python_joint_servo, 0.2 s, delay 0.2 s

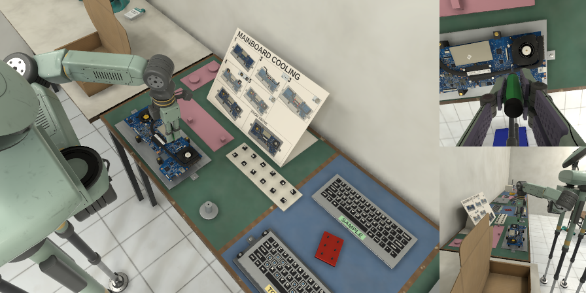R joints -89 110 68 133 61 92 -41, 526 84 150, 0 0 -100, -13 -99 0, 20. Torso joints 617. Base. Camera 223 -519 974, 38 45 -81, 77 -64 0
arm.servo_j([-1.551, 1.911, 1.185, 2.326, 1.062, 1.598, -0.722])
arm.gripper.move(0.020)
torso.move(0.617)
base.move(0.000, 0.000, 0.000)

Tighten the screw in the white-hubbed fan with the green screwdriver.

arm.servo_j([-1.558, 1.926, 1.190, 2.325, 1.057, 1.585, -1.673])
arm.gripper.move(0.000)
